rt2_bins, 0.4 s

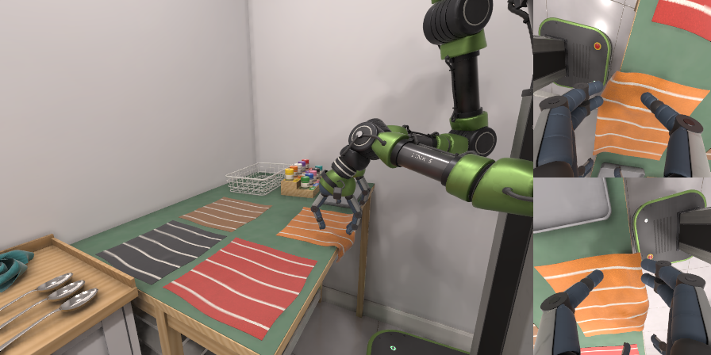R 328 -92 835, 0 0 -100, -99 14 0, 52, tips 0 -35 145, 12 34 146, -12 34 147. L 330 108 834, 0 0 -100, 99 12 0, 52, tips 0 35 145, 12 -34 147, -12 -34 146. Base. Camera 209 728 1127, 45 -86 -25, -89 -45 -4

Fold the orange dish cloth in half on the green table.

0 131 128 128 128 128 128 149 128 128 128 128 128 128 128 128 128 130 128 128 128 128 128 150 128 128 128 128 128 128 128 128 128 128 128 128
